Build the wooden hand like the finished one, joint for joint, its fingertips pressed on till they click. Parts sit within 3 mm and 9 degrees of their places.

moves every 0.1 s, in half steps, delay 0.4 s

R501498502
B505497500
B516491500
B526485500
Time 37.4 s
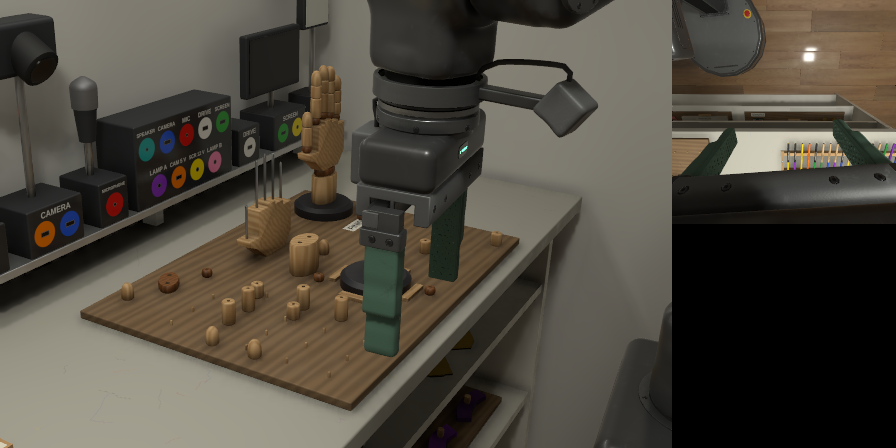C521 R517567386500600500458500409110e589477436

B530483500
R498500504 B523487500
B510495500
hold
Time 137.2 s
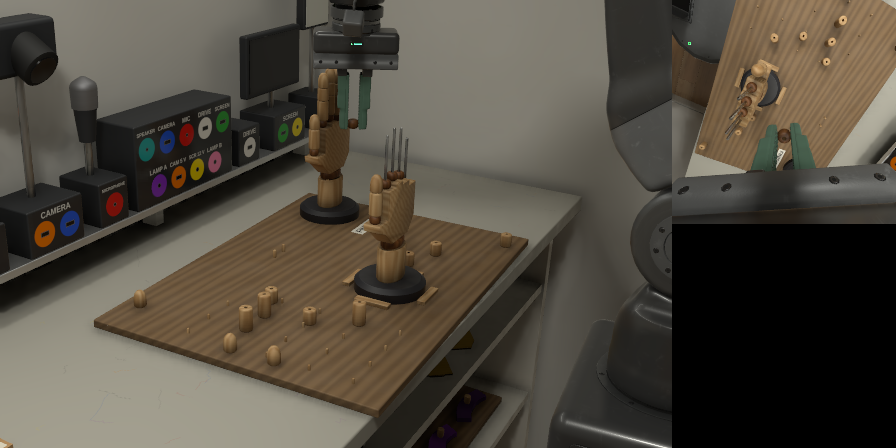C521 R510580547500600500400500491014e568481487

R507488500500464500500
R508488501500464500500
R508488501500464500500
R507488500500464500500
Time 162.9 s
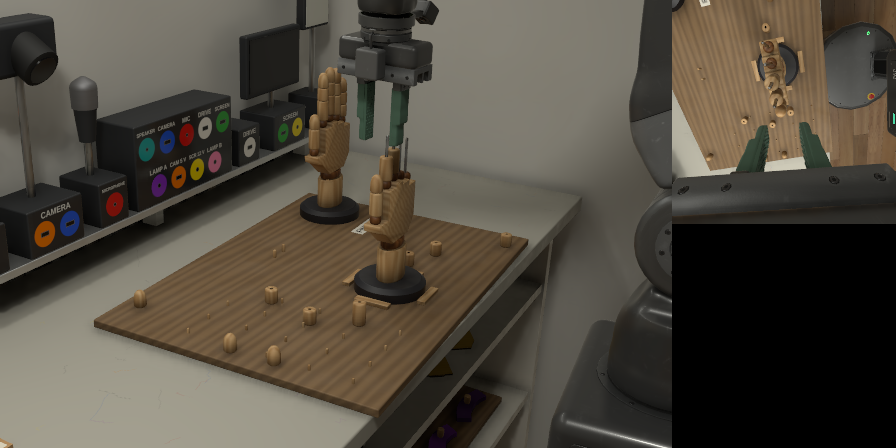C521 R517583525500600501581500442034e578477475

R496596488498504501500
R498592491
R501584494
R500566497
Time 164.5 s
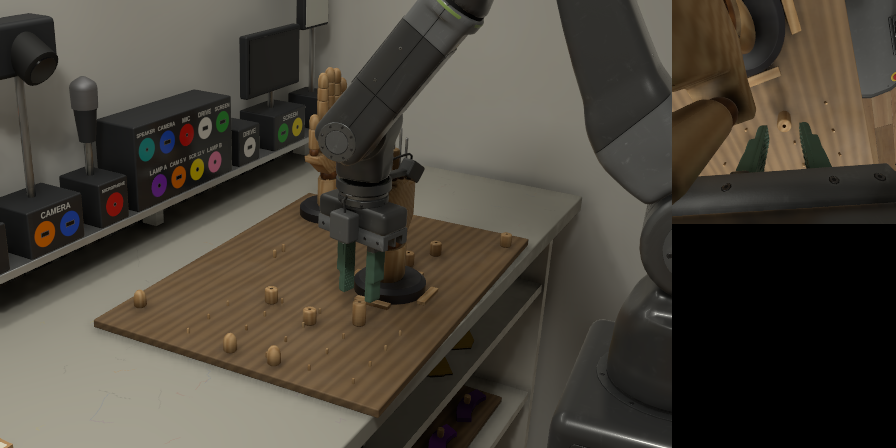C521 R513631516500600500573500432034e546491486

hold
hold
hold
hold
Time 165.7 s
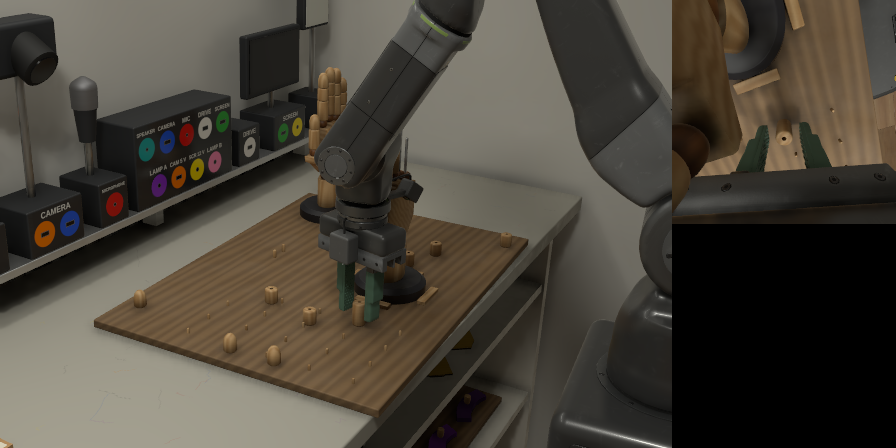C521 R513636516500600500573500432017e542494487

R502492499
R502476499
R502456499
R503436500
R502418503
R504408505
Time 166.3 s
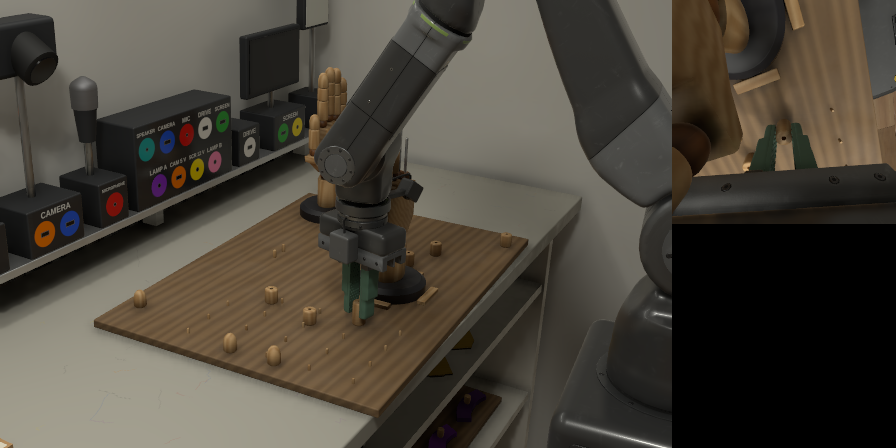C521 R513635516500600500573500432016e544492487

R505402506
R507402510
R508402514500496500500
R509404518500490500500
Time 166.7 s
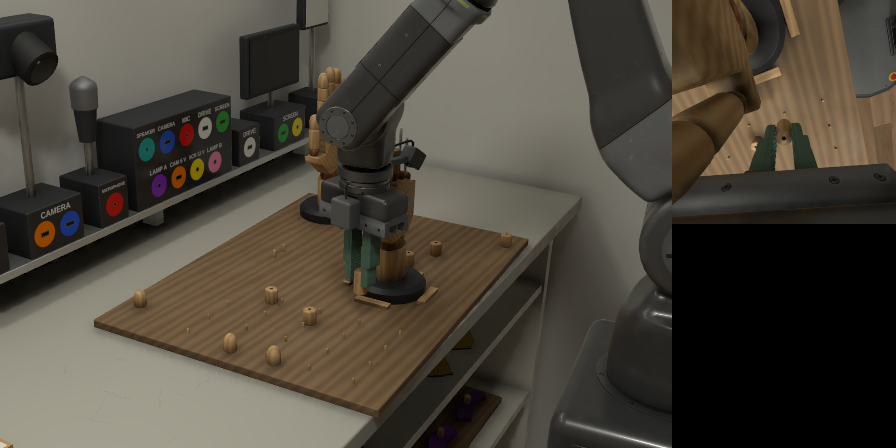C521 R513619516500600500573500432016e557484482

R511406524502488499500
R513408530502486499500
R516412538500486500500
R522418549500486500500
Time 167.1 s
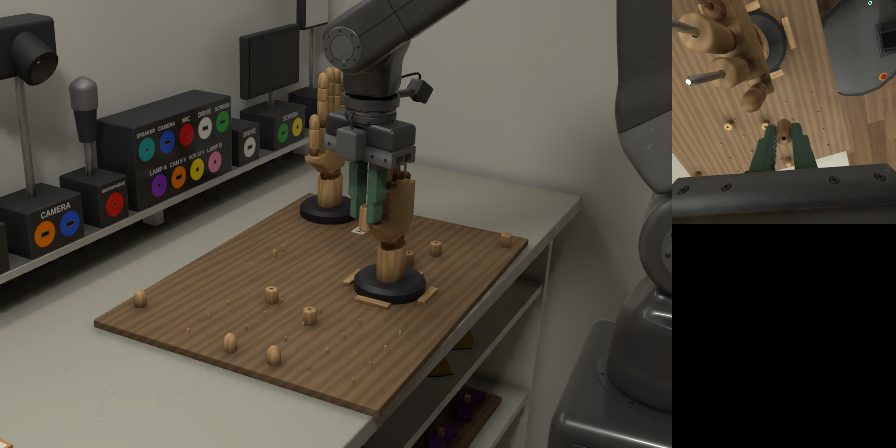C521 R515597519500600500575500434016e573478476

R528430559500484500500
R530444570500486500500
R530464570502488499500
R526484561502490499500
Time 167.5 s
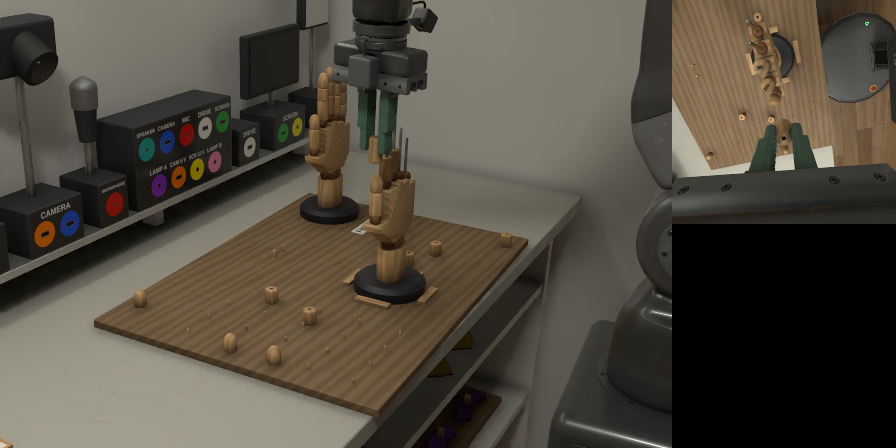C521 R518577527500600500581500442016e582476474

R519502541500492500500
R510518520
R504518505
R502508499502500499500
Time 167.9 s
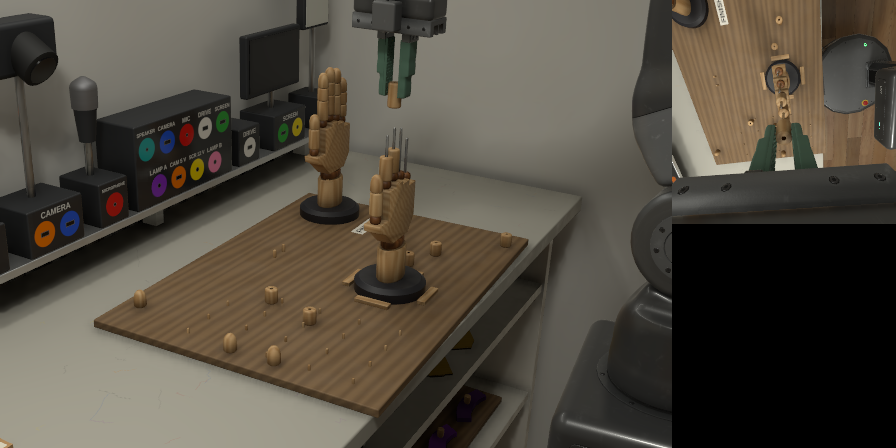C521 R524566542500600500587500451016e583476478

hold
hold
R500516497
R500532497
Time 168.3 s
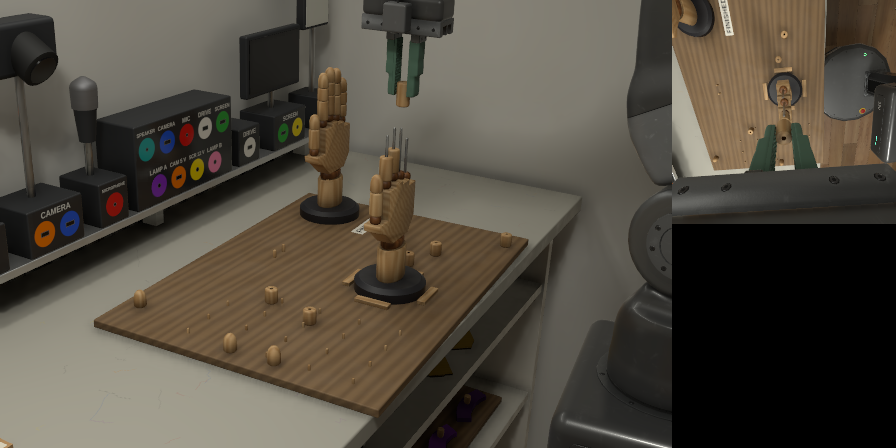C521 R526569546500600500588500453016e581477479

R500532497
R500526500
R502530499
R502540499
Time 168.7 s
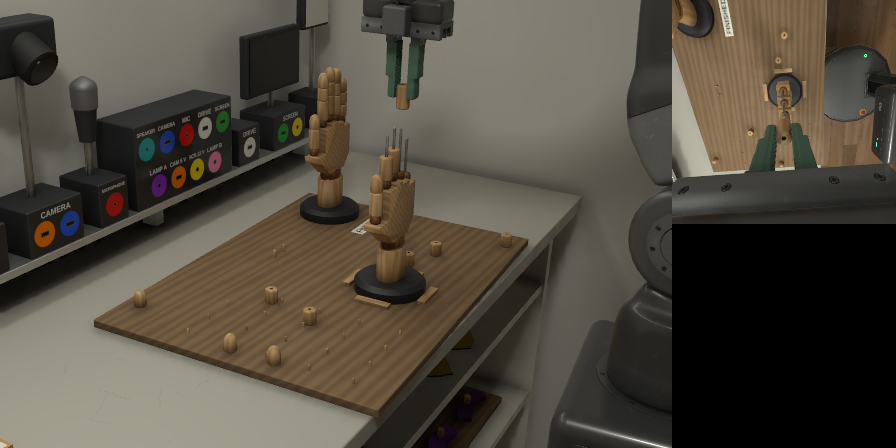C521 R526572546500600500588500453016e580477480

R500554497
R499560498
R500548500
R502530499
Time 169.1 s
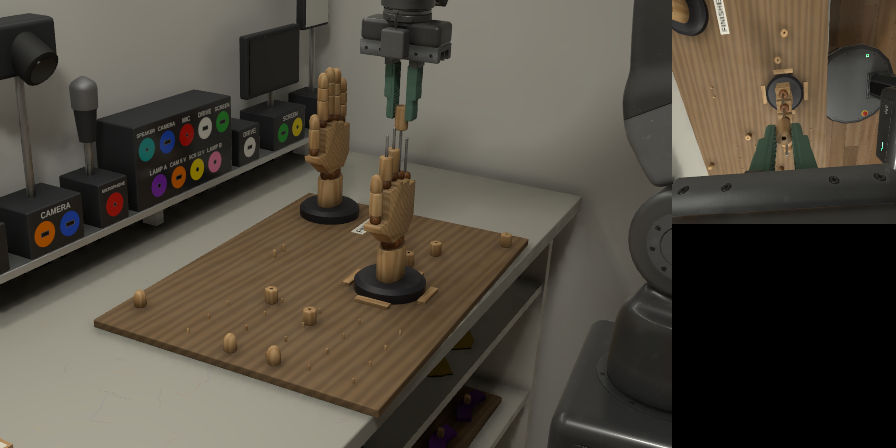C521 R526579546500600500588500453016e578478482

R503514498
hold
hold
hold
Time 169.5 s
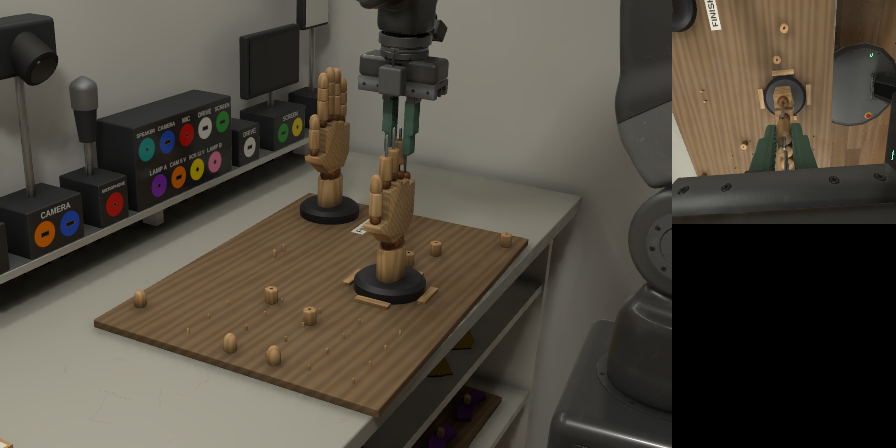C521 R526591546500600500588500453016e573480486

R499500498500500500518
hold
R502498499
hold
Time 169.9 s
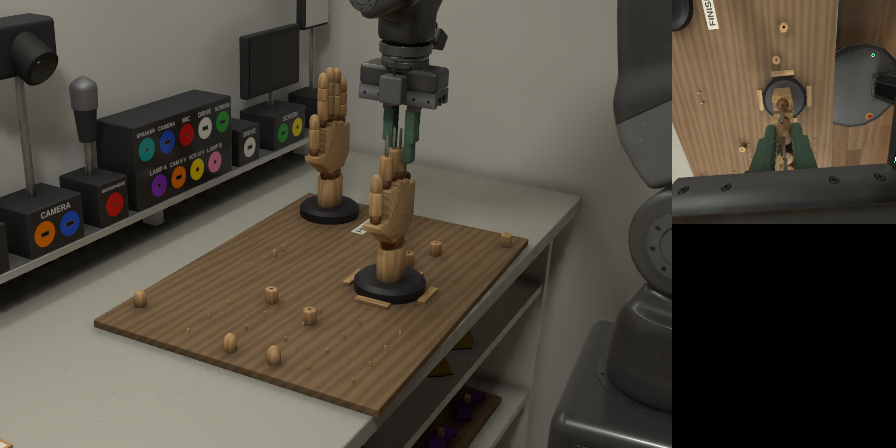C521 R526592546500600500588500453016e573480486

R502496499
R502480499
R503462500
R510456510
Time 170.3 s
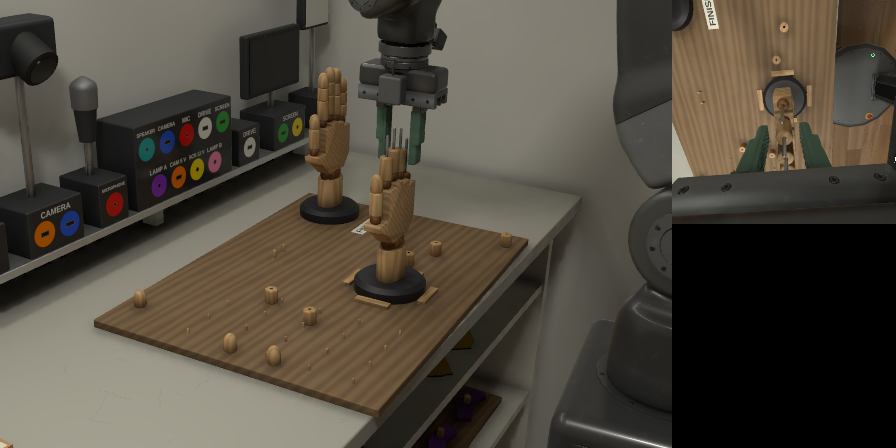C521 R526592546500600500588500453034e573480486

R518462524
R527490542
R538526557
R541556564
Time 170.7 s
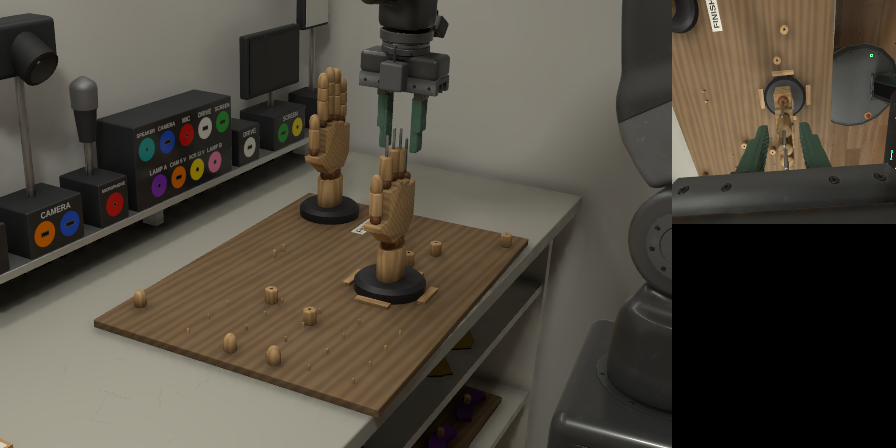C521 R527585547500600500588500453034e576479484

R543572563
R539580558
R536586551
R530592543
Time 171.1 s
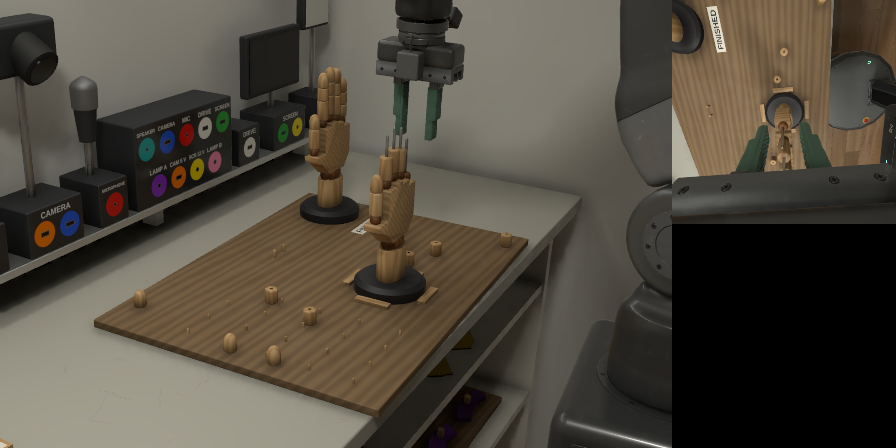C521 R534589559500600500588500453034e574481492

R524596535
R517596522
R511588514
R505566506
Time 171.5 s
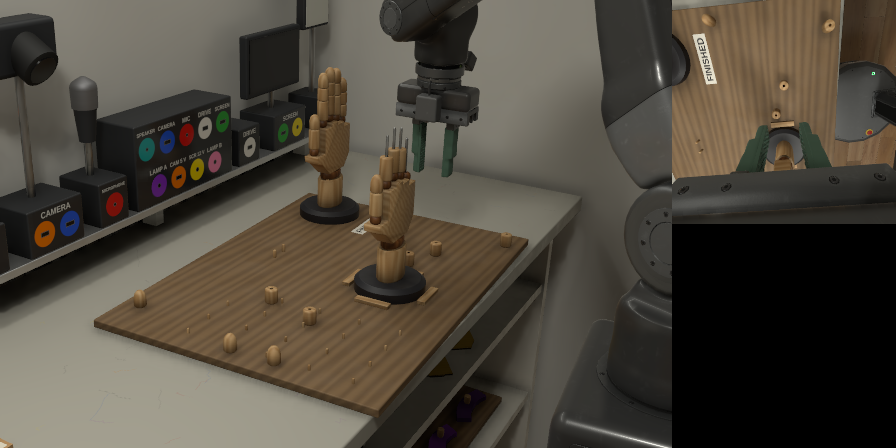C521 R542609571500600500588500453034e568488507

R502542499
R502518496
hold
hold
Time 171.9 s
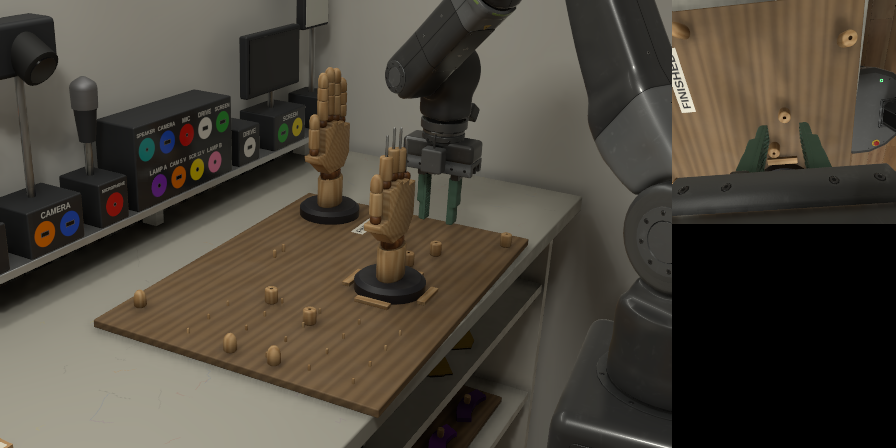C521 R544628575500600500588500453034e562497520

hold
hold
hold
hold
R500514497
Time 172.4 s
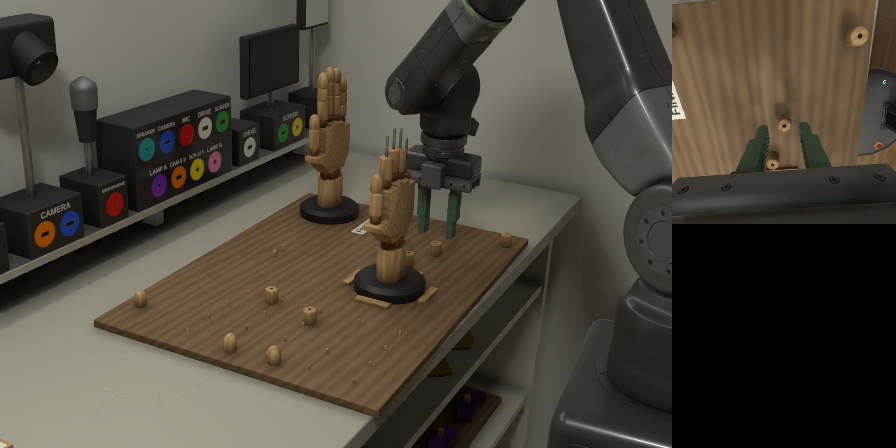C521 R545631575500600500588500453034e561498521

R500530497
R500534497
R500526497
R500514497
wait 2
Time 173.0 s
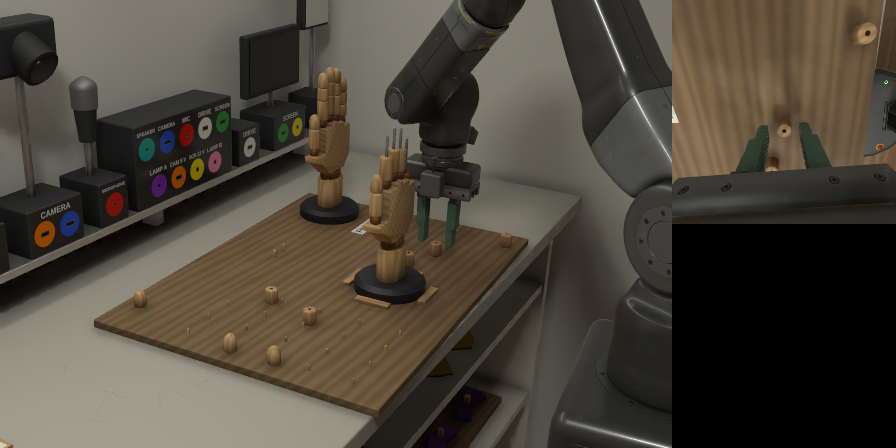C521 R545636575500600500588500453034e559501524

hold
R500498497500500500466
hold
hold
hold
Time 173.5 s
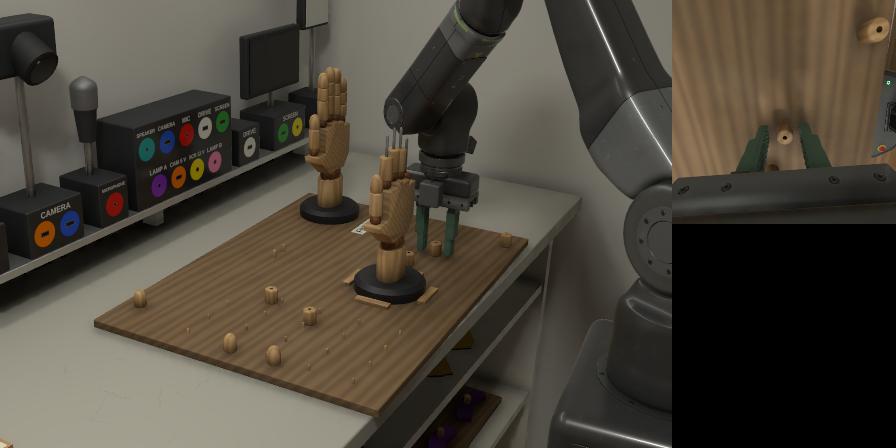C521 R544638575500600500588500453034e558502525

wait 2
R500490497
R500474497
R501452494
R497432490
